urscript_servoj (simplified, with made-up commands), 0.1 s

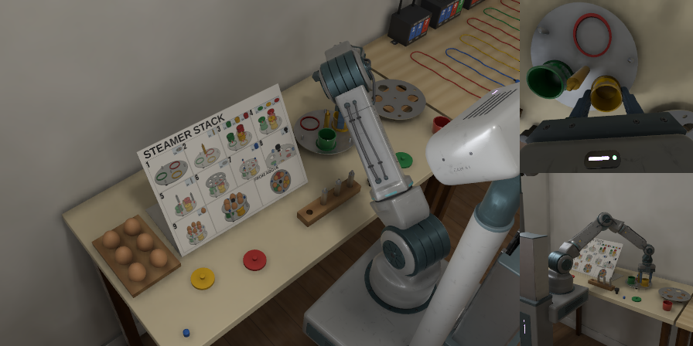R joints 15 51 -38 86 35 55 85, 521 -364 47, 0 -1 -100, 55 -84 1, 54. Torso joints 536. Base. Camera -162 700 1187, 46 -48 -75, -72 -70 0
servoj([0.2532, 0.8910, -0.6590, 1.4941, 0.6105, 0.9614, 1.4807])
rq_move(130)
set_torso([0.536])
set_base([0.000, 0.000, 0.0000])

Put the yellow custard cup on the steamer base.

rq_move(98)
set_base([0.000, 0.000, -0.0001])
